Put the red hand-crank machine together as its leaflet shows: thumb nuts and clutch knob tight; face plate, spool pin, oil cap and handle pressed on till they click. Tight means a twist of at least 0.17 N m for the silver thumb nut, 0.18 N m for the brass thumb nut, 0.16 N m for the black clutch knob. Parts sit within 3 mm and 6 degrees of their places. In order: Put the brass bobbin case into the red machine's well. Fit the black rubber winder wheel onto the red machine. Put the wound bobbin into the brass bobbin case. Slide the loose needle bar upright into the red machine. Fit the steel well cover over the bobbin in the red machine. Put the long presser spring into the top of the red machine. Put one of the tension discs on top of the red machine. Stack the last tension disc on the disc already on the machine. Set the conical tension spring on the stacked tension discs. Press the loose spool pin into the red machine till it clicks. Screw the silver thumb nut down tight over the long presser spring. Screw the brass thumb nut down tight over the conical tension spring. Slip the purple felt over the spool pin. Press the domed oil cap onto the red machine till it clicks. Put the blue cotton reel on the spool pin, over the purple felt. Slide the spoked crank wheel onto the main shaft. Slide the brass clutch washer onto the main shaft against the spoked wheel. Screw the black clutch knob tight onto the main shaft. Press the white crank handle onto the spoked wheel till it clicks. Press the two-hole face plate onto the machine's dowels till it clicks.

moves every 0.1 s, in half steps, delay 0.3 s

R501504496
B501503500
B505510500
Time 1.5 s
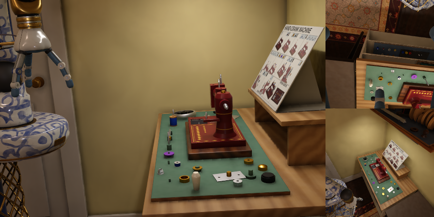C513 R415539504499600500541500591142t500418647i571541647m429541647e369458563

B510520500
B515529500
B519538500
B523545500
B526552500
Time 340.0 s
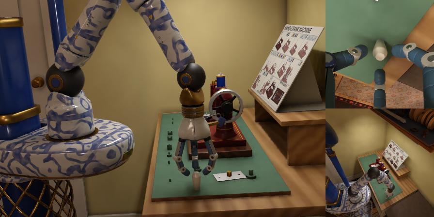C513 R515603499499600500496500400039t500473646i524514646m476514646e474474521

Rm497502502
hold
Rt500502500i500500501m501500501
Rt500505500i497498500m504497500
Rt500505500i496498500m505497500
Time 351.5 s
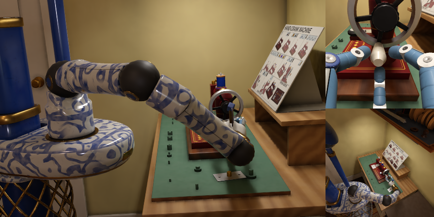C513 R545590553502501600586550497031t500476647i520512647m480512647e484536476

R508502501500502500500
R506502501
R506502499
R506502499
hold
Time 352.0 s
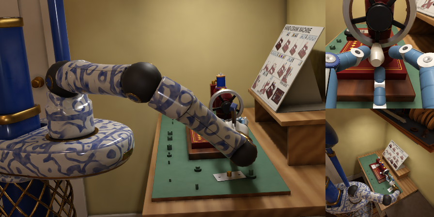C513 R547590553503500600587550497031t500476647i520512647m480512647e485537477

R502502500
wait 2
R498504500
R496504503
R496502503
R496502501
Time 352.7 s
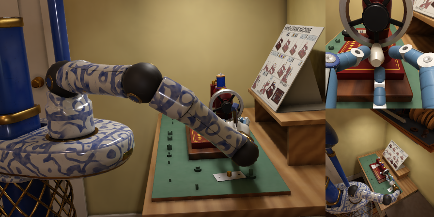C513 R548590553503500600586550497031t500476647i520512647m480512647e486538478

R494502501
R494502501
hold
hold
hold
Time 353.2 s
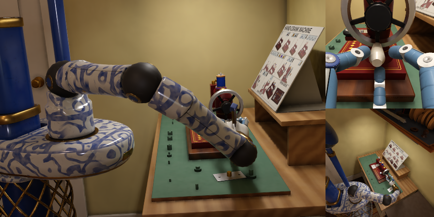C513 R547590553503500600586550497031t500476647i520512647m480512647e485538477

R502502500
R504502499
R504502501
R504502501
R504502499
R506502499
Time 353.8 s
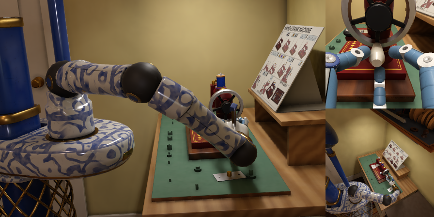C513 R547590553503500600587550497031t500476647i520512647m480512647e485538477

hold
hold
hold
R498502500
R496502501502500500500
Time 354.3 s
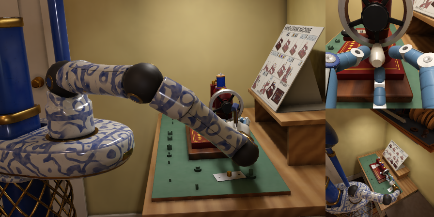C513 R548590553503500600586550497031t500476647i520512647m480512647e486538478

R494500499
R494502499
R494502499
R494502501
hold
hold
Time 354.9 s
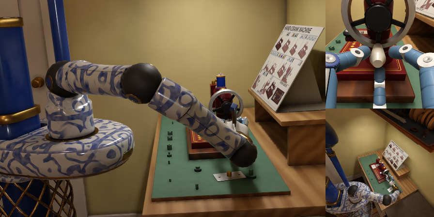C513 R547590553503500600587550498031t500476647i520512647m480512647e485538477

hold
R499502478498500500500
R498504458494500497500
R495506452471498484500
R494508454449496471500
R490510457436492464500
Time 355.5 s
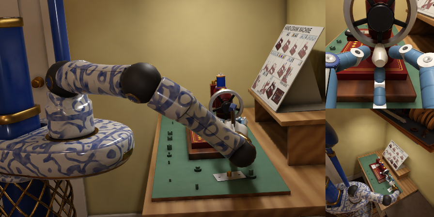C513 R547590552503500600586550497031t500476647i520512647m480512647e485537477

R490512459435486465500
R493512461435482467500
R493512461435478471500
R491514463434476473500
R491514463434472475500
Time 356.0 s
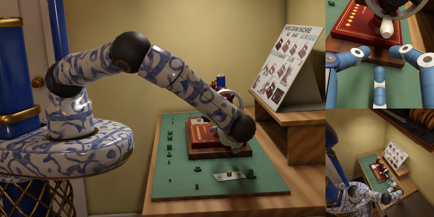C513 R545593539503541591596523487031t500476647i520512647m480512647e480517477

R491514463434468479500
R491516463435466483500
R493520465434464487500
R493524465434464491500
R494530471443468496500
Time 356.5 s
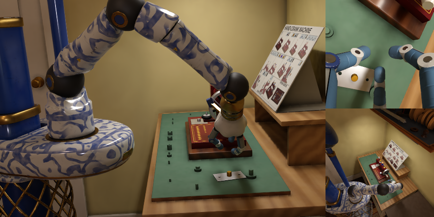C513 R542598528501584554600495506031t500476647i520512647m480512647e479494492

R495532477453474498500
R496522486472486500500
R497510496
hold
hold
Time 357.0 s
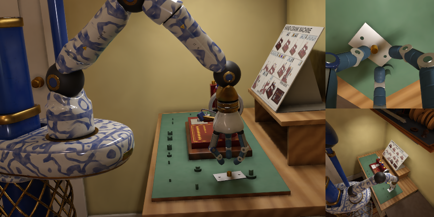C513 R541605517500600505592498538031t500476647i520512647m480512647e483485512

hold
hold
R500512500t500501500i499500500m501500500
R500524498t500505499i494497498m506497498
R500530498t500502500i498499500m502499500
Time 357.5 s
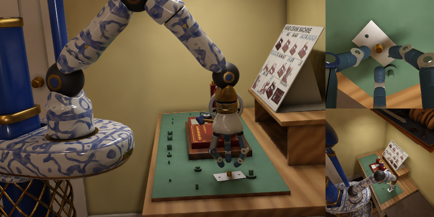C513 R540606517500600500592500540031t500476647i520512647m480512647e484485515

R500530498t500503499i497498499m503498499
R500528498t500507497i492495496m508495496
R500524498t500502499i498499499m502499499
R500514500t500505498i494496497m506497497
Rt500497502i505503503m496503503
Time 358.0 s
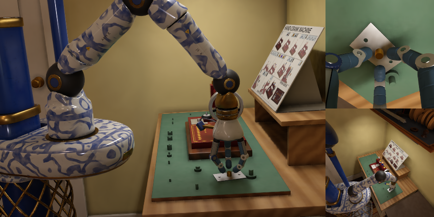C513 R540611517499600500592500540025t500479646i517510646m483510646e487488515

Rt500500501i499499500m501499500
Rt500496502i505503503m495502503
hold
Rt500496502
Rt500500501i499499501m501500501
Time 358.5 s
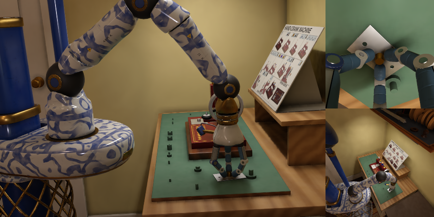C513 R540614517500600500592500540017t500483645i514508645m486508645e488489514

Rt500504501i497498501m503498501
Ri496498500m504498500
Rt500505500i495497500m505498500
Rt500506500i494497500m505497500
Rt500506500i495497500m501500500
Rt500501499i494497499
R500508500t500505497i494496496m506496496
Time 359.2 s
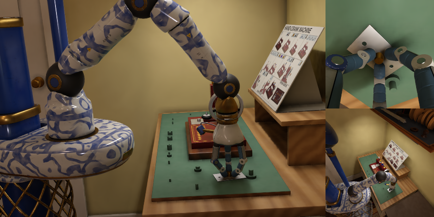C513 R540613517500600500592500540015t500485647i514508647m487507647e488489514

Rt500509495i489493493m513492493
Rt500515492i484491489m518489489
hold
Ri484491490
hold
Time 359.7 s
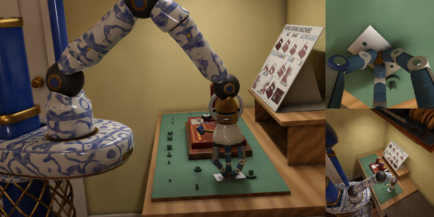C513 R540613517500600500592500540009t500487647i510506647m489507647e488489514

hold
R492490503496496501500
R483476510490492501500
R467470523482484502500
R454472529474478504500
R446474534470476504500
R442474536471474506500
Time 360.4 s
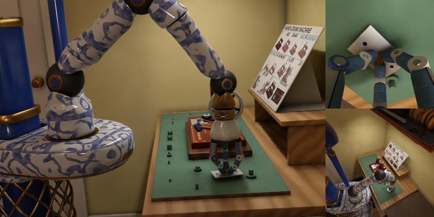C513 R539611517499600497591502542008t500488646i510506646m489507646e487486517

R442476536471474508500
R444476534469476510500
R444478534469476510500
R444478534469476512500
R442476534470476514500
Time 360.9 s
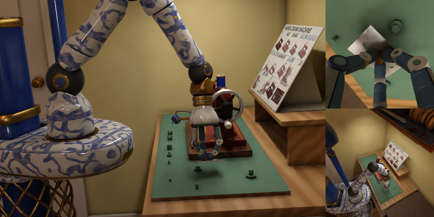C513 R523603526499595470577520560008t500488646i510506646m489507646e480477537

R442478534470478514500
R444478536470478516500
R444478536470480516500
R446478532472482518500
R452480529474484518500
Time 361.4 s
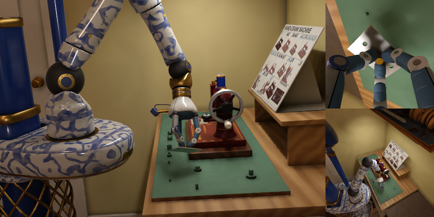C513 R509596534498584445560545566008t500488646i510506646m489507646e473473552

R468490519484490512500m516488489
R489498508493496505500
hold
hold
hold
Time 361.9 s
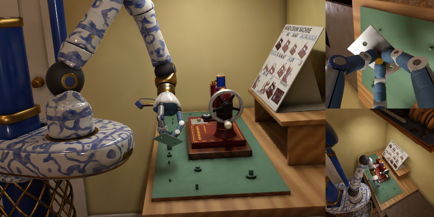C513 R498590541498571429544564563008t500488646i510506646m489507646e470474561

B499502500
B498505500
B496508500
R498502500 B495512500
B493515499
B492518499
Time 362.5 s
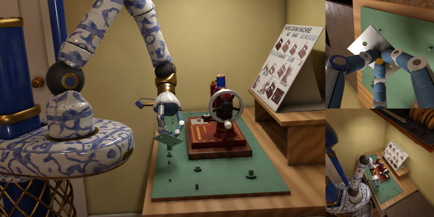C513 R498590542497570429544565562008t500488646i510506646m489507646e471474563

B491521498
B489525500
B487529501
B486531501
B485533501
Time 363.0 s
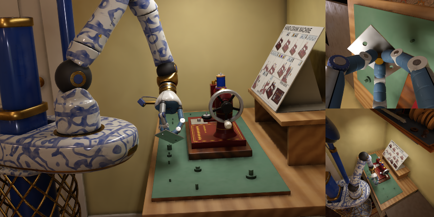C513 R498590551497570429544565562008t500488646i510506646m489506646e469473571

B485535500
B484538500
B483539500
B483539499
B482541499
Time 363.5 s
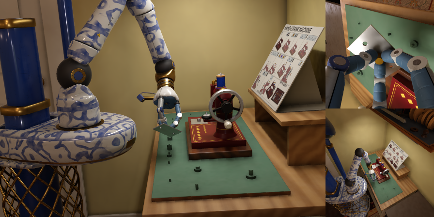C513 R498590569497570429544565562008t500488646i510506646m489506646e470473589

B482541500
B482541500
B482540500
B482540500
B483539500
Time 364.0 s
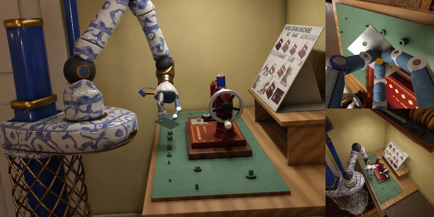C513 R498590593497570429544565562008t500488646i510506646m489506646e470473612

Rt499513493i485490490 B483538500
B484536500
B485534500
B486532500
B487529499
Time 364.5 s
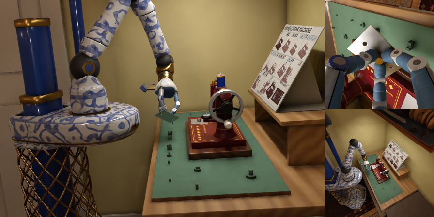C513 R498590616497570429544565562008t500488646i510506646m489506646e470473635

B487529500
B489525500
B491521500
B492519500
B493516500
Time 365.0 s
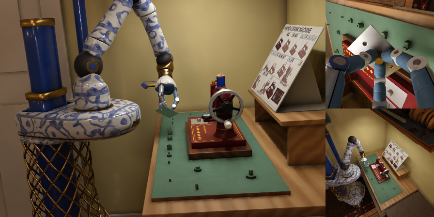C513 R498590634497570429544565562008t500488646i510506646m489506646e471474655

B495512500
B497507500
B498504500
hold
hold
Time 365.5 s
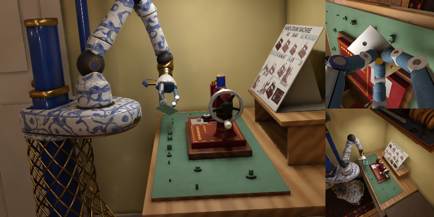C513 R498591644497570429544565562008t500488646i510506646m489506646e471474665

hold
R525494503489494508500
R549490505480488515500
R564490507474484520500
R563490505472484520500
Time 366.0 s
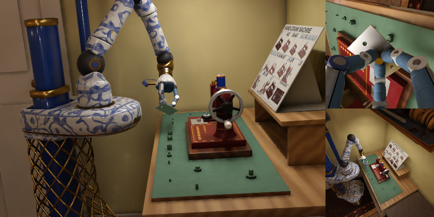C513 R498591645497570429544565562008t500488646i510506646m489506646e471474666

R563490505472484520500
R563490505472486520500t499514493m516488489
R565490505471488522500t499514494i486490491
R565490505471488522500t499513493
R565490505473488524500t499514493
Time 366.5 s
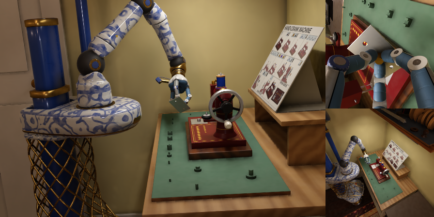C513 R514587646496553415524583550008t500488646i510506646m489506646e481485673

R563490505473490524500t499514493
R565490503471490524500t499514493
R565490503471492524500t499514493
R565490501471494524500t499514493
R562492497473494524500t499514493e517578520
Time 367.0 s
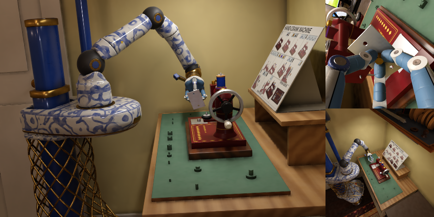C513 R531584647495529404500596529008t500488647i510506646m489506646e491502679

R553492487477494521500t499514493e509566523
R540492480482496517500t499514493i486491491e502546516
R524494485489496508500t499514493e503528510
Rt499514493
R500500500498498500500t499514493
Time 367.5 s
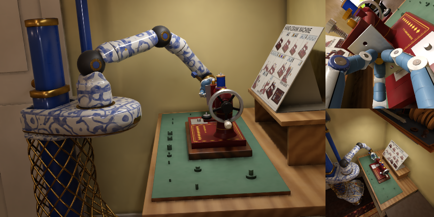C513 R547581647495505400477597505008t500488647i510506646m489506646e496522684

R500500500t499514492
Rt499514493
R500498498t499514493
R499498494t499514493
R499496492498498502500t499514493
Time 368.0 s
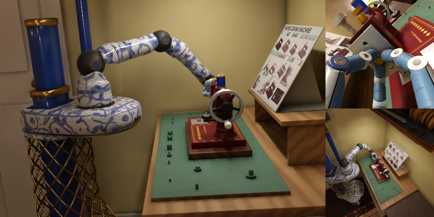C513 R550580645497499400473596500008t500488647i510506646m489506646e496526685

R501496490t499514493m516488490
R499498490498500502500t499514493
R498500488t499514493
R498498488t499514493
R500498488t499514493i487491492
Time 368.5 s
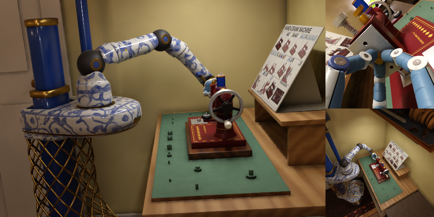C513 R550580643498498400472596499008t500488647i510506646m489506646e496525685

R501500490t498514493
R499500494t498514492
Rt498514492
R500498500t498514492
Rt498514493
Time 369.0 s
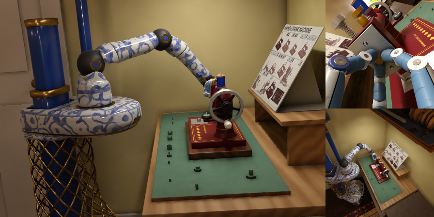C513 R550580641497498400472596499008t500488647i510506646m489506646e497524683

Rt498514493
Rt498514493
Rt498514493
Rt498514493
R500500498t498514493
R501500494t498514493
R501500490t498514493
R500498486t498514493
R500498484t498514493
R500498482t498514493
R499498478t498514493
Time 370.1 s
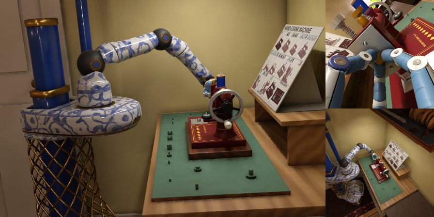C513 R550580640498498400472596499008t500488647i510506646m489506646e497524683

R500498474i484491490m517490490
R500498472
hold
hold
R500500484
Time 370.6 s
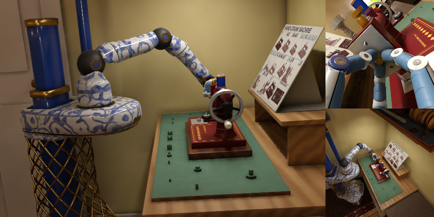C513 R550580640498498400472596499008t500488647i510506646m489507646e497523683

R501500494
R500500502
R501500508
R501500508
hold
R501500506
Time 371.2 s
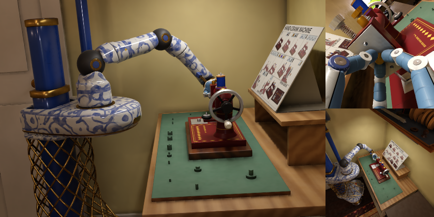C513 R550580640497498400472596499008t500488647i510506646m489507646e497524683

hold
R500500500 B500500500
R500500502
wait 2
R500500500
hold
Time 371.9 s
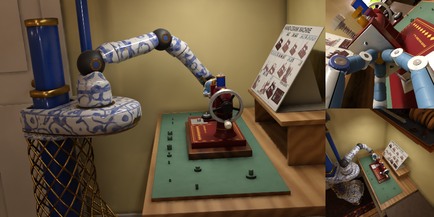C513 R550580640497498400472596499008t500488647i510506647m490507647e497524683

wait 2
Rt500513493m516489490
Rt500506497i492495496m508495496
Rt500499500i500500501m500500501
Ri501501500m499501500
Rt500499500i501501500m499501500
Rt500498499i502501499m498501499
Rt500497499i503502499m497502499
Rt500497500i504502500m496502500
Ri502501500m498501500
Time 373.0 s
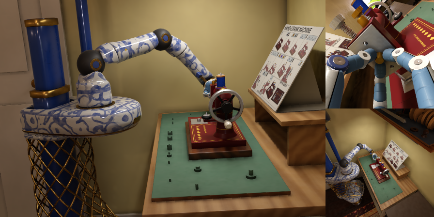C513 R550580640497498400472596499012t500486647i512507647m488508647e497524683

Rm499500500
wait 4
R500498500
R500496500
hold
hold
R499500504
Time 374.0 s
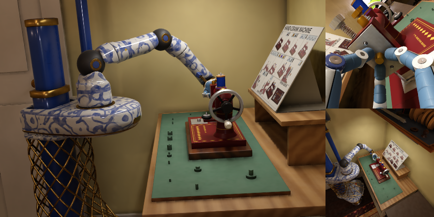C513 R550580640497498400472596499019t500483647i515509647m485509647e497524683

R499500522
R498498543e487514524
R482486547e477498536
R460472544e462470544
R441458526e453442539
